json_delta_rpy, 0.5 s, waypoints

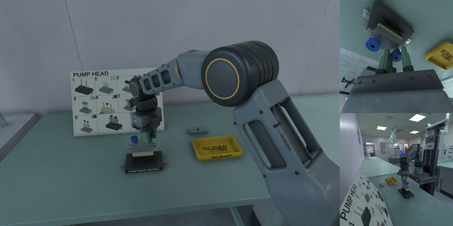R 486 310 130, 0 0 -100, 73 -68 0, 24. Base. Camera -86 253 544, 87 -3 -49, -5 -100 -2

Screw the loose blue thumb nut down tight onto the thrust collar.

{"arm": {"position": {"x": 0.2, "y": -0.6, "z": 0.4}, "grip": 0.41}}
